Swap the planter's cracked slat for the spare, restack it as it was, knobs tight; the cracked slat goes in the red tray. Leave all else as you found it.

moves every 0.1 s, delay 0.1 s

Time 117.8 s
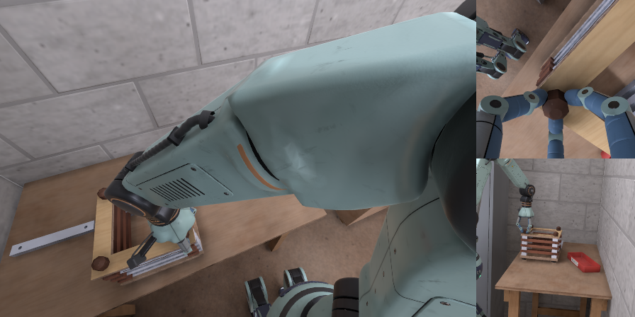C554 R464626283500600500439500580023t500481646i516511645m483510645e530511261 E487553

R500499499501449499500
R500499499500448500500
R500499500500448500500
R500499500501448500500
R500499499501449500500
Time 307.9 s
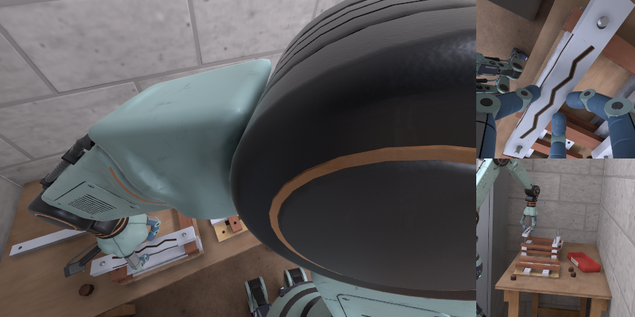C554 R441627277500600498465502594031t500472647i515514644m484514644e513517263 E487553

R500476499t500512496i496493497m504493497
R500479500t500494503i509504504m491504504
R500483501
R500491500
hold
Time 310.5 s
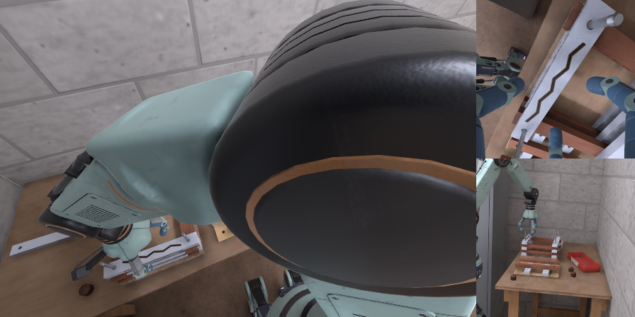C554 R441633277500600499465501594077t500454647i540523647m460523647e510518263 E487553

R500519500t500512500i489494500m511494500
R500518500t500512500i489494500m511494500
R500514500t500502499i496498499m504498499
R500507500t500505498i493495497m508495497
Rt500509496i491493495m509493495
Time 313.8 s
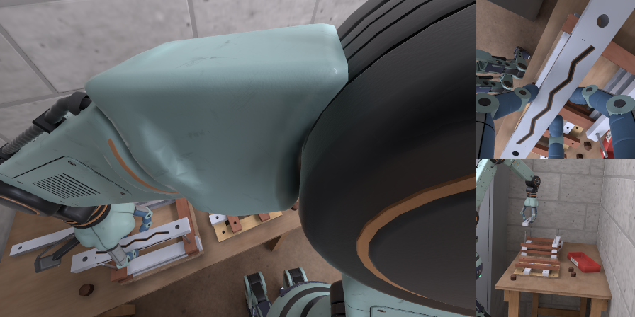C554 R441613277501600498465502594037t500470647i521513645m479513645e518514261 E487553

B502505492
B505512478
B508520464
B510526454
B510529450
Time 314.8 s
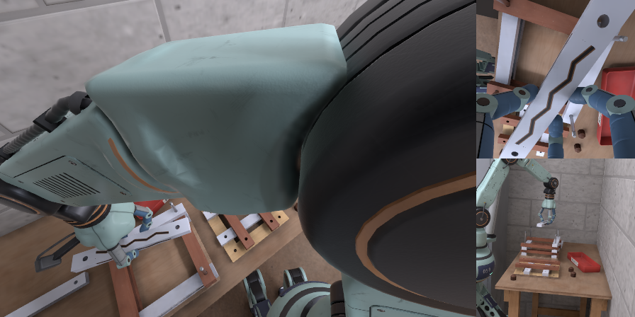C554 R441613277501600498466503594037t500469646i521513645m479512645e519514261 E488553

B505512491
B508520485
B510526480
B511527480
B510523482
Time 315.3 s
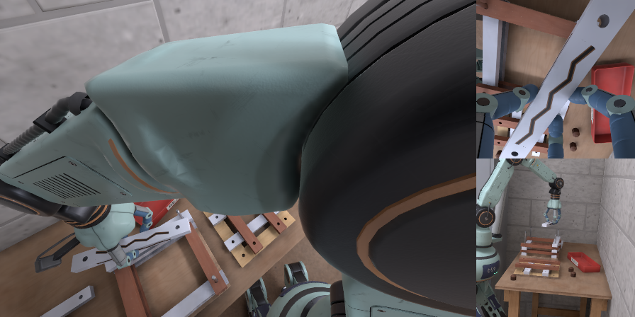C554 R441613277501600498465502594037t500469646i521513645m479512645e520514261 E487553

B506515488
B502506495
hold
hold
hold
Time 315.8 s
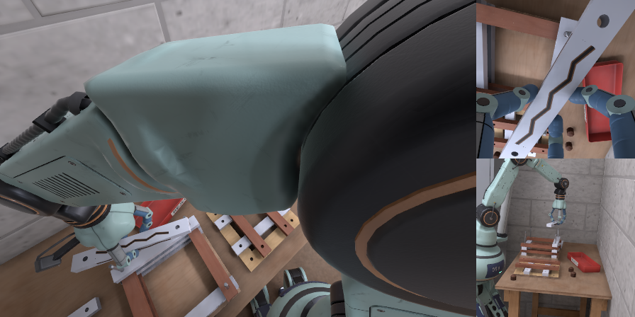C554 R440613277501600498465502594037t500469646i521513645m479512645e518514261 E487553

hold
hold
hold
R499498509500497500500
R497498520500494500500
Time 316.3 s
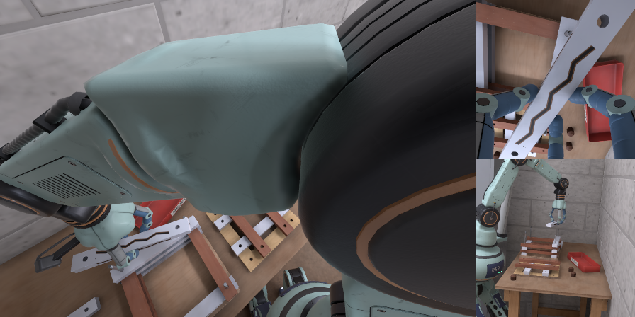C554 R441613277501600498465502594037t500469646i521512645m479512645e518514261 E487553

R496502531500491500500
R495508539500488500500
R494516542500486501500
R493524541500486501500
R494530539500486500500
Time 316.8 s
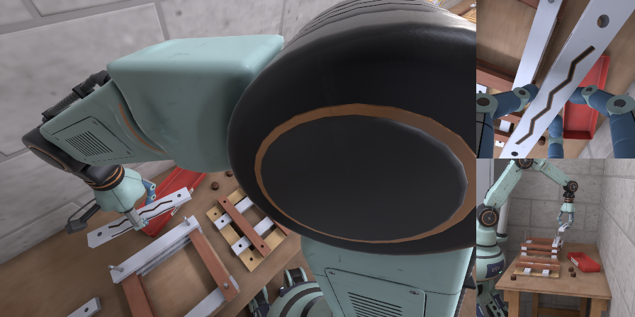C554 R438618296501600497446503584037t500469646i521513645m479512645e513518267 E487553

R495534536501486500500
R495536534501486501500
R495536534501486501500
R495535535500487500500
R495534534500487500500
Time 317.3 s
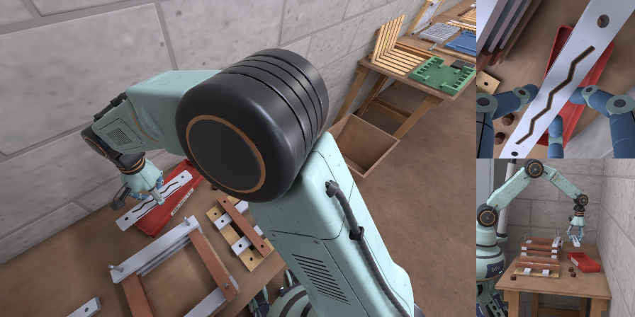C554 R435639318502600497424503565037t500469646i521513645m479512645e500533282 E487553

R495532530501488501500
R496527526501490501500
R498519519501493500500
R498512512500495500500
R499507507500497500500
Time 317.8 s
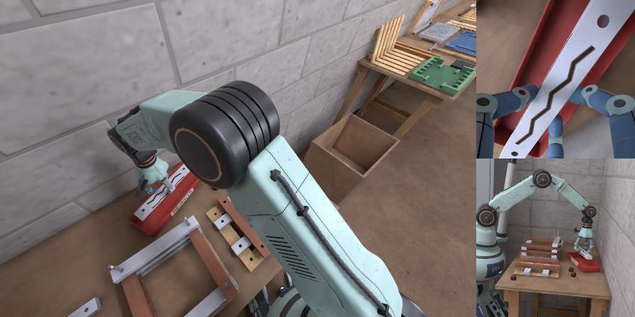C554 R433652330502600497415503552037t500469646i521513645m479512645e495543289 E487553

R500504503
hold
hold
hold
R500508501500500501500
R500517502500499501500
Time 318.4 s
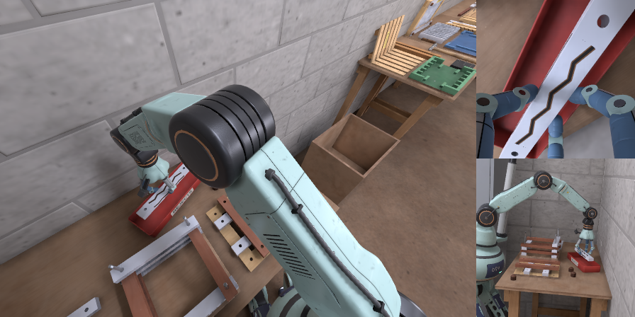C554 R433653331502600497414503551037t500469646i521513645m479512645e494545290 E487553

R501522502
R500523501
R500519500
R500514500
R501510500
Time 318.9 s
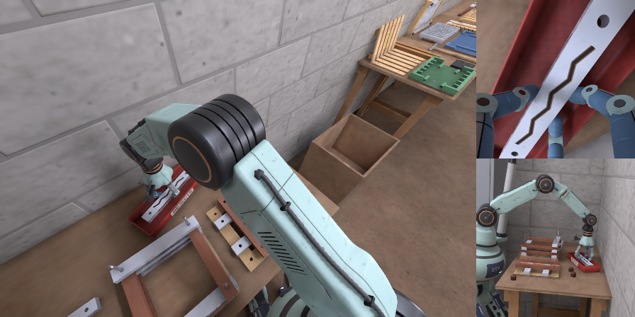C554 R433664332501600497413502550037t500469646i521513645m479512645e491550293 E487553

R500507500
R500504500
hold
hold
Rt500510497i499496499m501496499
R500497500t500503499i500498500m500498500
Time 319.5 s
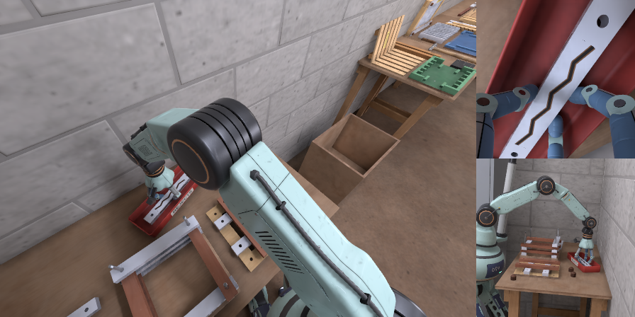C554 R433667332501600497413502550037t500469646i521513645m479512645e490552294 E487553

R500489500t500499500i501500500m499500500
R500478500t500497500i503501500m497501500
R500468499t500495500i505502500m495502500
R499462496500501500500t500483500i520510501m481510501
R494460488500502500500t500485500i519510501m482510501
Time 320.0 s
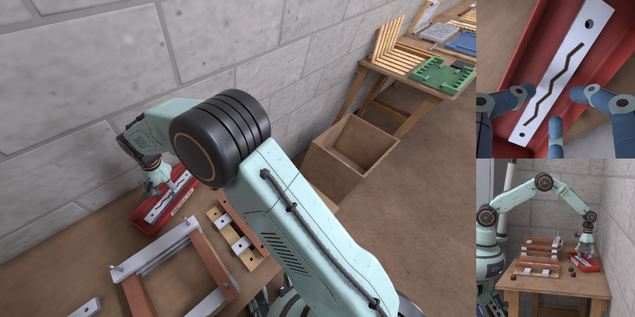C554 R433654331501600497414502550051t500462647i527516646m473516645e494545291 E487553

R488459478500503500500t500490500i515508501
R484458472500503500500
R483460469500504500500
R482461468500504500500
R481463466500504500500
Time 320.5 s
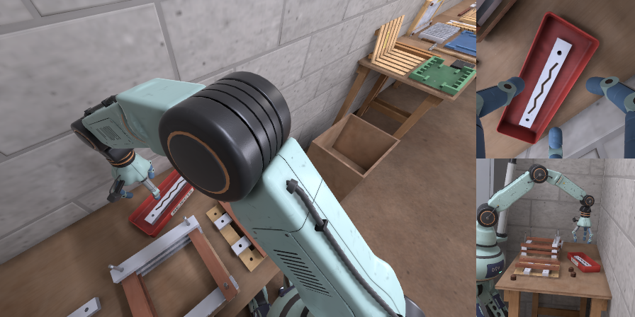C554 R426634318500600498417501555079t500452647i541524647m459523646e496537282 E487553

R479468463500504500500
R477474459499504500500
R475482457499505500500
R474489454500505500500
R474495453500504500500
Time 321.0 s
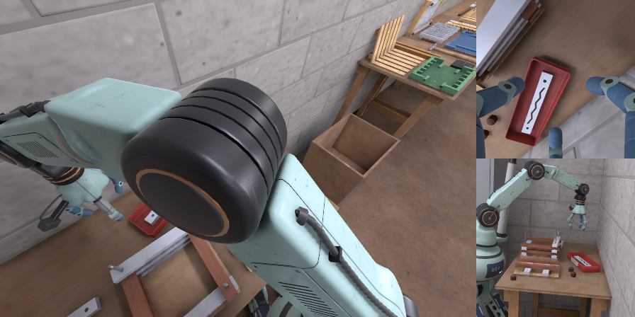C554 R413620297500600498422501562079t500452647i541524647m459524646e494532272 E487553

R474499453500504500500
R473500454500504501500
R473501453500504501500
R474505453500504500500
R474509454500504500500
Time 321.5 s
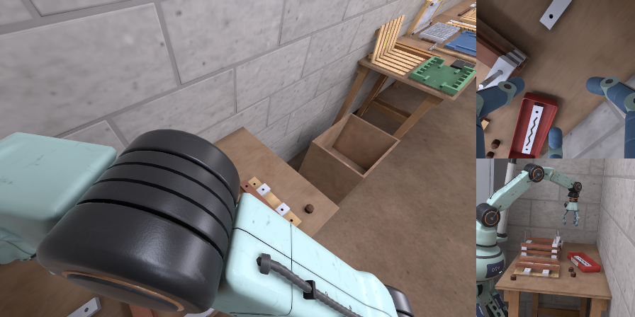C554 R399619270500600499427500568079t500452647i541524647m459524646e485536261 E487553

R475517457500504500500
R477526460500504501500
R480534465500504501500
R481539468500504501500
R482542470500504501500
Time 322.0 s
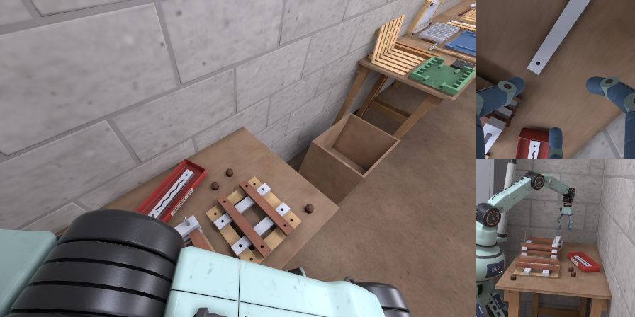C554 R385635247500600500433500574079t500452647i541524647m459524646e470551248 E487553

R484542472500504501500
R486541474500504500500
R487536477500504500500
R489528483
R493518489500501501500
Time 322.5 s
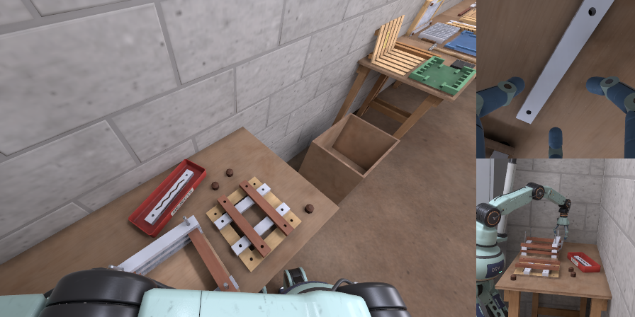C554 R379654234501600501438500579079t500452647i541524647m459524646e463565241 E487553

R496510494
R498504497
hold
hold
R500500500
hold
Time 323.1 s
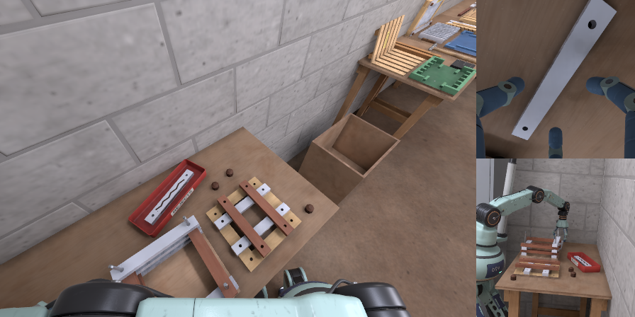C554 R377658232500600501438499579079t500452647i541524647m459524646e461571239 E487553

R500501500500501500500t500506500i495497500m505497501
R500506500t500512500i490494500m510494501
R500513500t500512500i490494500m510494500
R499518501t500512500i489494500m511494500
R499519501t500512500i489494500m511494500
R499517501t500503500i498499500m502499500
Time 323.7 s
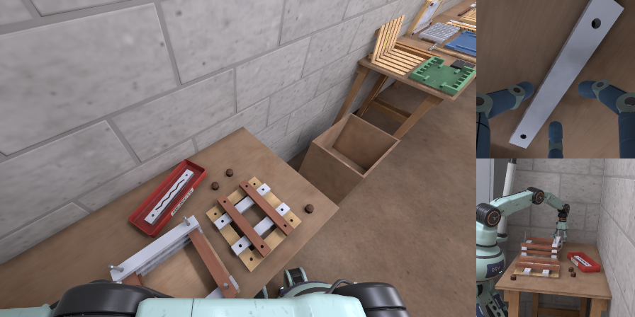C554 R377663232500600501439499579056t500465647i531518647m469518647e460573239 E487553

R500513500t500505498i494497498m506496498
R500508500t500508497i490494496m510494496
Rt500512496i486492495m514492495
R500501500i490492496m511493496
Rt500511497i495493498m506493498
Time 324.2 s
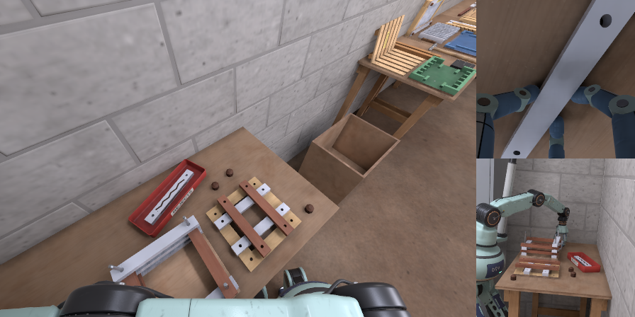C554 R377668232500600501439499579037t500471646i521515645m479514645e459577239 E487553

Ri498493498m502493498
Rt500510497i498492498m501492498
hold
hold
R500496500498500499500i499491498m500491498
R500489500497500498500
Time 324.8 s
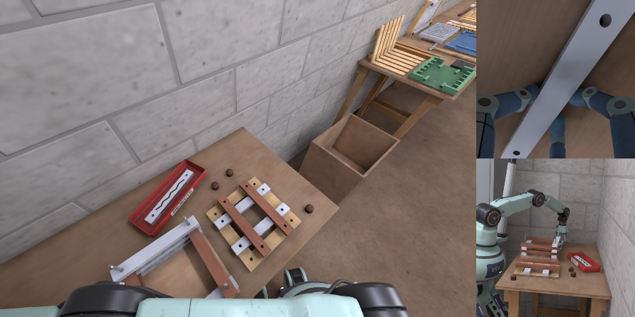C554 R377668232500600501439499579035t500471646i519514645m482514644e459577239 E487553

R500479501
R502470501
R507460504500502500500t500512496i500492499m499492499
R511453508500503500500
R514451510500503500500
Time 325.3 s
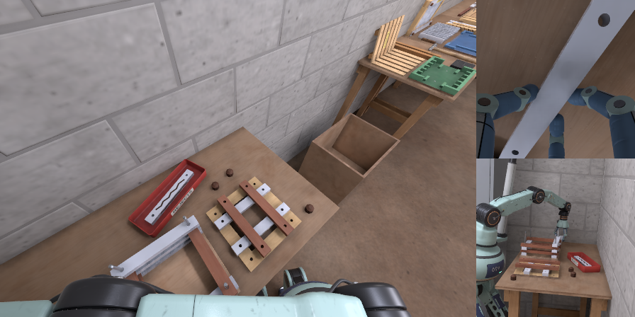C554 R378655233501600498440502580035t500470647i519513644m481512644e461569241 E487553

R516451512500504500500i501492499m499492499
R517451512500504499500
R518450513500504499500
R520452514500504499500
R523456516500505500500
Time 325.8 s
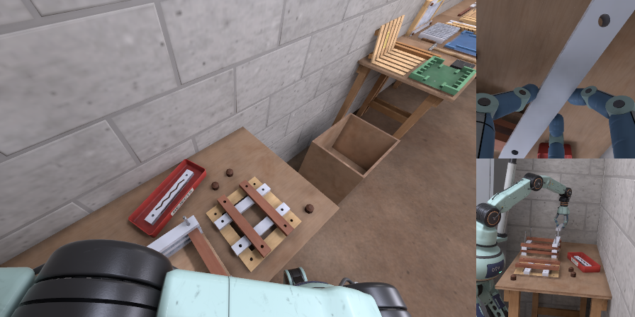C554 R387628239501600498446502584035t500470647i519513645m481512645e472548245 E487553

R529464521500505500500
R536473526500505499500
R540485529500504499500
R542494531500504499500
R543500531500504499500
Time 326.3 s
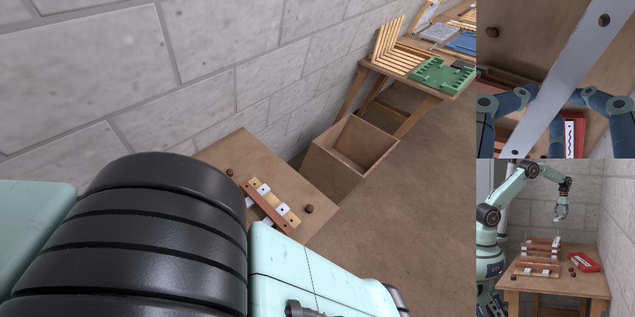C554 R404611252501600498453502588035t500470647i519513645m481512645e489530252 E487553

R544502531500504500500
R544503531500504500500
R543502531501504499500
R539502529501504499500
R535502526500504499500
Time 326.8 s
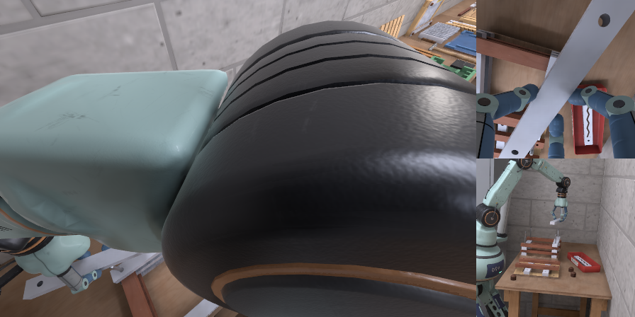C554 R427612269500600498460502592035t500470647i519513645m481512645e509518259 E487553

R527502520
R517501513
R509500507501501500500
R505500504
hold
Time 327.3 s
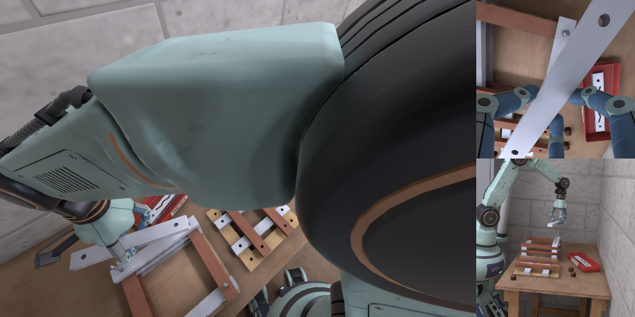C554 R440612278500600498464502593035t500470647i519513645m481512645e518514261 E487553

R500500500500500499500
hold
hold
hold
B498495500
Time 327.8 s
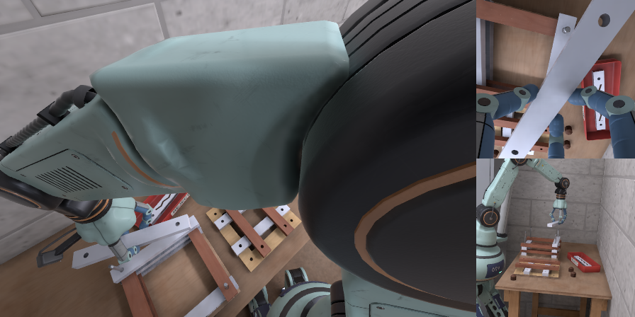C554 R441613279501600498465502593035t500470647i519513645m481512645e518514261 E487553

B494487500
B490479499
B487473499
B485471499
B486472499
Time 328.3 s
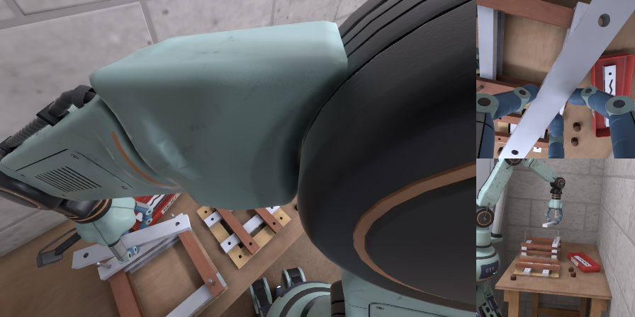C554 R441613279501600498465502593035t500470647i519513645m481512645e518514261 E487553

R500500500 B488476499
B491481499
B495490500
B498496505
B499495517
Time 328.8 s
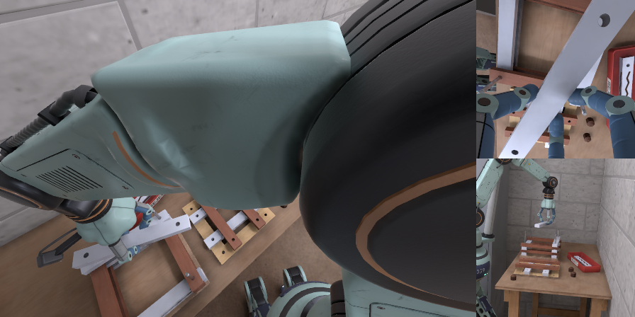C554 R441612279501600498465502593035t500470647i519513645m481512645e518514261 E487553

B499489535
B498482551
B497478561
B497478563
B497480559
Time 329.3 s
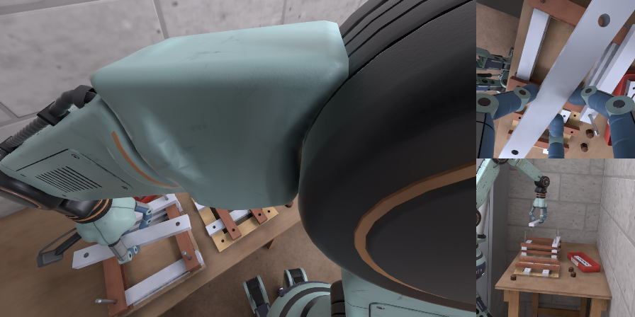C554 R441612279501600498465502593035t500470647i519513645m481512645e518514262 E487553

B498483549
B498488534
B499495516
hold
R498501500499500500500
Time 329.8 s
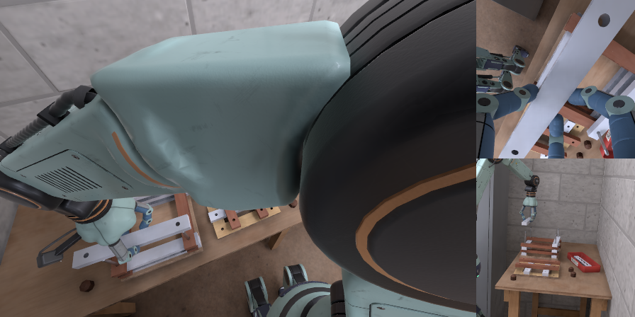C554 R441612279501600498465502593035t500470647i519513645m481512645e518514261 E487553

hold
R501499500
hold
hold
R499508501
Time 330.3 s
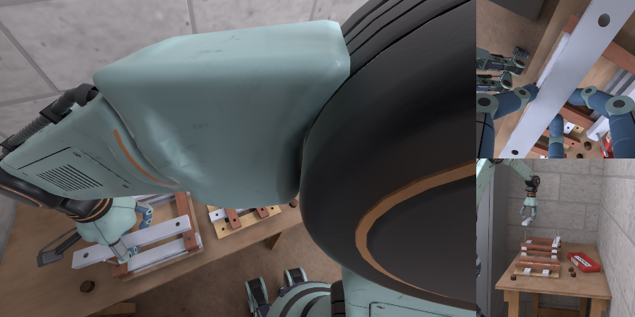C554 R441613279501600497465503593035t500470647i519513645m481512645e518514262 E487553

R499515502
R498516502
R499513501
R500508500500499501500
R500505500
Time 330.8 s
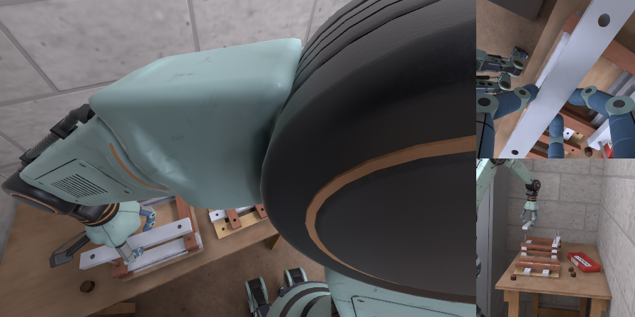C554 R440620279501600497464503593035t500470647i519513645m481512645e516516263 E487553

hold
hold
hold
R500503500
R501507501
R501509501
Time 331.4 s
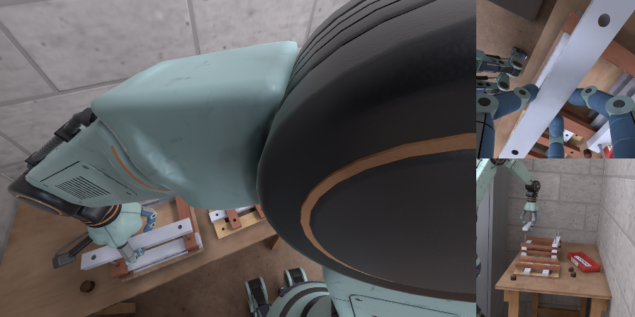C554 R440621279500600497464503593035t500470647i519513645m481512645e515516263 E487553

R500508500
R500509500500501501500
R500512500
R500518500500500500500
R500524500
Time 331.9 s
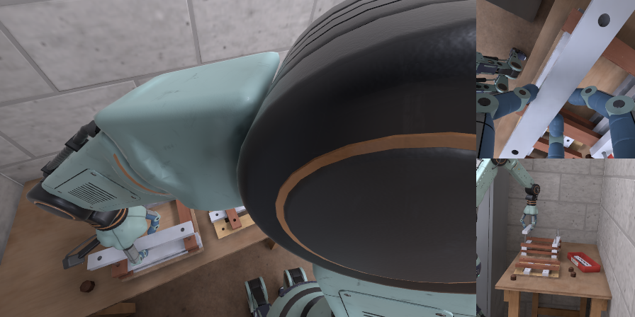C554 R440626280499600497465502593035t500470647i519513645m481512645e513517264 E487553

R500527500
R500525500
R500521500
R500515500
R500510500
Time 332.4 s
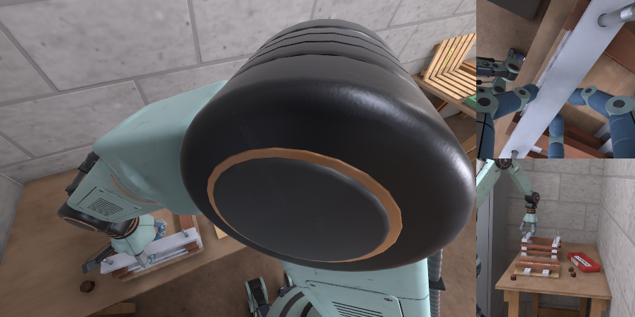C554 R440639280500600497464503593035t500470647i519513645m481512645e507521266 E487553

R500505500
R500502500
hold
hold
Rt500507498i500497500m499497500
R500500500t500499500i499500500m501500500
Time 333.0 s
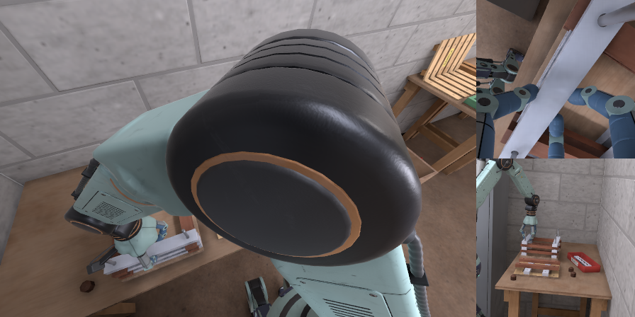C554 R440642280500600497464503593035t500470647i519513645m481512645e505522266 E487553

R500499500t500498500i502501500m498501500
R500497500t500496500i504501500m496502500
R500489500501500500500t500490500i513506501m487506501
R500479500t500481499i522511501m479510501
R500469500501500500500t500487499i518509501m482509501
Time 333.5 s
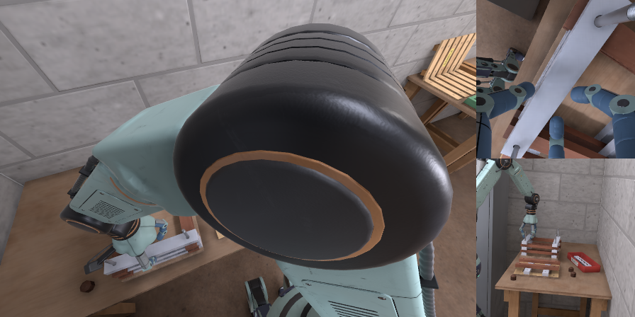C554 R440637280500600498464502593058t500458647i529518646m471518646e508520265 E487553

R501463500501500500500t500493500m488506501
R501461500501500500500
R503462502501498500500
R514472511501492499500
R526483520501486499500m499500500
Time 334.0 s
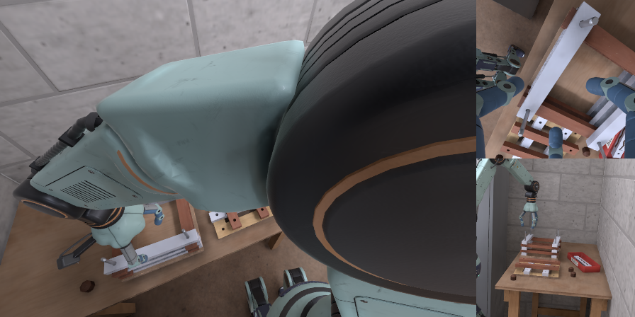C554 R443618282500600500459500591080t500451647i541524646m459524647e519515262 E487553

R532492526500483500500
R533497527500482500500
R534499527501482499500
R534498527501482499500
R534498528500481499500
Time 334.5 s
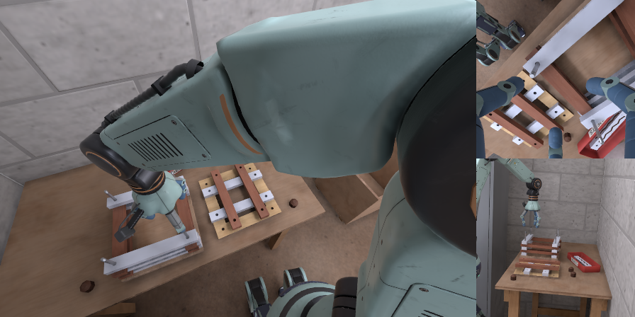C554 R459616295499600500434499575080t500451647i541524646m459524647e529512263 E487553

R534498528500481499500
R534498528501481499500
R534498527501482499500
R534500527501482499500
R532502526501481499500
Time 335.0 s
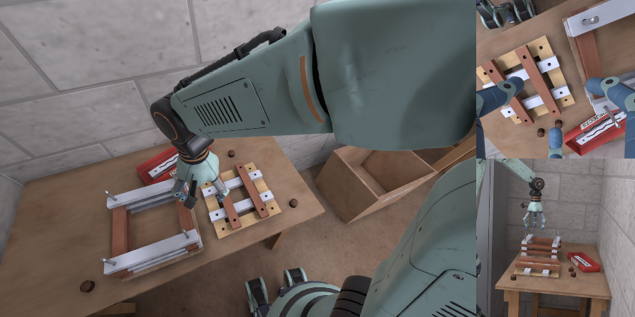C554 R478615310500600500412500548080t500451647i541524646m459524647e537510262 E487553

R530506525501481499500
R528511523500481499500
R525519520500481499500
R522525519501481500500
R520531517501482500500
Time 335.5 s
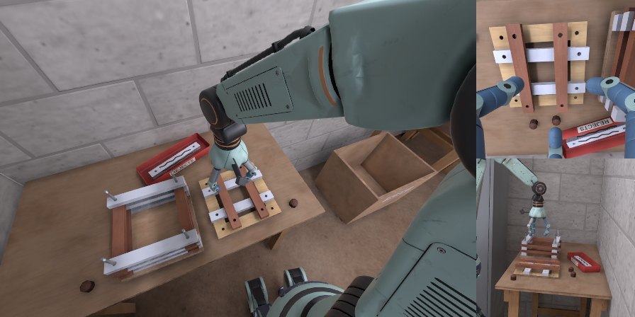C554 R494623324499600500401499510080t500451647i541524646m459524647e538511266 E487553

R518535515501482499500
R517537514501481499500
R517537514501481500500
R516534513501483500500
R514530511500485499500
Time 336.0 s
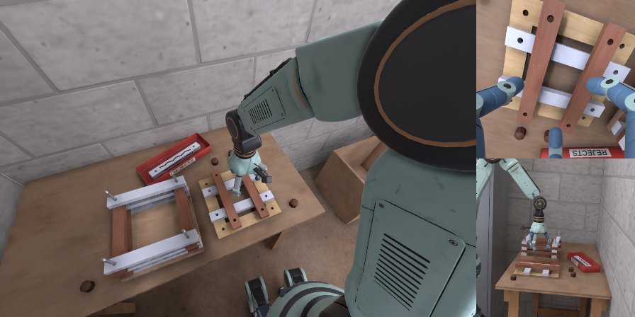C554 R503641331499600500402499479080t500451647i541524646m459524647e535515276 E487553

R511523509500489499500
R507515506501493500500
R504509503501495500500
R502504501
R501501501
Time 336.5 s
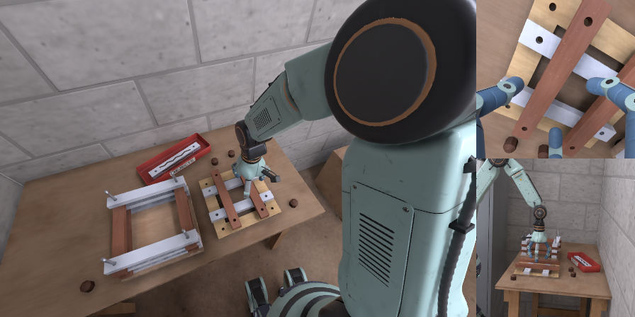C554 R508650334500600500407500463080t500451647i541524646m459524647e533519284 E487553

hold
R500500500
hold
R500501500t500506500i495497500m505497500
R500506500t500512500i490494500m510494500
R500512500500499500500t500512500i490494500m510494500
R500517500t500512500i490494500m510494500
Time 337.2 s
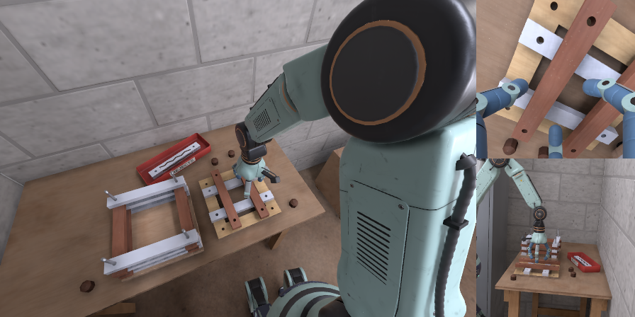C554 R508652334500600500407500463066t500459647i535521646m464520647e532520285 E487553

R500519500500499500500t500513500i490494500m511494500
R500517500t500509500i493496500m507496500
R500513500t500505499i495497499m505497499
R500508500t500507497i493495497m508495497
Rt500510496i490492496m511492495
